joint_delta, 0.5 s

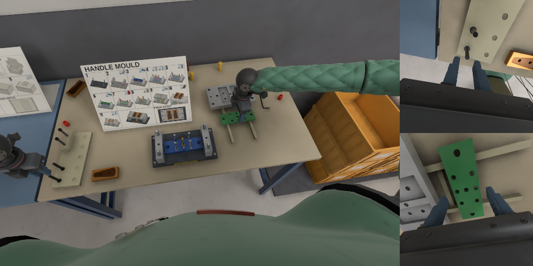R joints 64 55 -97 111 -116 70 -30, 633 -268 910, 1 0 -100, -100 -4 -1, 74. L joints 54 90 -93 125 64 -59 43, 444 523 960, 0 0 -100, 0 -100 0, 26. Torso joints 913. Base. Head -9 60. Camera 126 -7 1655, 49 -8 -87, -15 -99 0

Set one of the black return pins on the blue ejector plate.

R500501500501499500501500 L498499499499495502503500 B500500500 E500500
